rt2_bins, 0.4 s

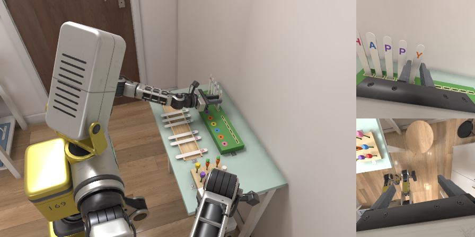R 298 -286 261, 0 0 -100, 0 -100 0, 110. L 648 303 103, 98 -8 -19, -8 -100 1, 23. Base. Camera 114 -502 947, 26 64 -72, 93 -37 1

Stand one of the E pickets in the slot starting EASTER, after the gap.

0 128 128 128 128 128 128 0 93 132 129 132 170 130 202 128 128 128
